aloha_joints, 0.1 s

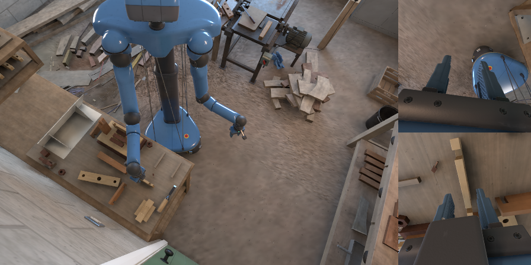R joints -5 36 61 0 -96 -53, 640 -162 930, 0 0 -100, 85 -52 0, 40. L joints 50 2 98 0 -101 144, 320 501 866, 1 0 -100, 24 -97 0, 45. Torso joints 762. Base. Camera 971 129 2443, -39 6 -92, 4 100 5
[0.875, 0.043, 1.719, 0.005, -1.756, 2.510, 0.48, -0.095, 0.625, 1.060, -0.002, -1.684, -0.924, 0.43, 0.762, 0.000, 0.000, 0.000]

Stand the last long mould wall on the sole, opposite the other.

[0.874, 0.044, 1.719, 0.005, -1.756, 2.511, 0.48, -0.096, 0.625, 1.015, -0.002, -1.639, -0.923, 0.43, 0.762, 0.000, 0.000, 0.000]
